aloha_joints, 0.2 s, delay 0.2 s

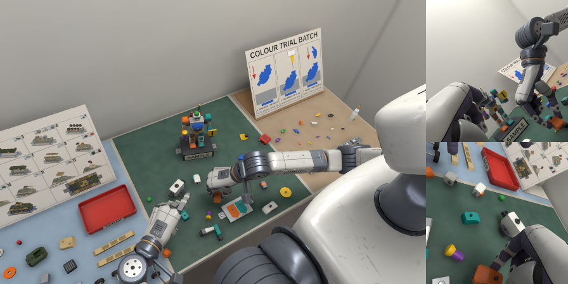R joints 32 22 -69 105 25 -60 20, 420 55 58, 1 0 -100, 61 79 1, 9, tips 14 27 124, 17 58 125, 6 44 68, -10 40 60, -21 39 54. L joints -28 32 9 115 113 -48 -86, 381 205 149, 41 -57 -71, -41 58 -71, 72, tips 15 12 123, 15 -106 124, 6 -44 74, -10 -40 66, -21 -39 60. Torso joints 804. Base. Camera 40 340 960, 51 -34 -79, -50 -87 5
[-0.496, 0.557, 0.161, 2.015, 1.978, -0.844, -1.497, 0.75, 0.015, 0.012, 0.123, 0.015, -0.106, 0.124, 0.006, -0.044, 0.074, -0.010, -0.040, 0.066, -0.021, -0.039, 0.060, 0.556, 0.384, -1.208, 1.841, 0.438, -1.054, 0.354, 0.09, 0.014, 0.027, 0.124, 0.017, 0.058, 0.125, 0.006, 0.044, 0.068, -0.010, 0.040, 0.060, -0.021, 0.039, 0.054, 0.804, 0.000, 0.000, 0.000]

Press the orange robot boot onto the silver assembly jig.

[-0.496, 0.557, 0.161, 2.015, 1.978, -0.844, -1.497, 0.75, 0.015, 0.012, 0.123, 0.015, -0.106, 0.124, 0.006, -0.044, 0.074, -0.010, -0.040, 0.067, -0.021, -0.039, 0.060, 0.646, 0.486, -1.276, 1.895, 0.724, -0.974, 0.054, 0.00, 0.022, 0.064, 0.108, 0.022, 0.026, 0.107, 0.006, 0.044, 0.065, -0.010, 0.041, 0.058, -0.021, 0.040, 0.052, 0.804, 0.000, 0.000, 0.000]
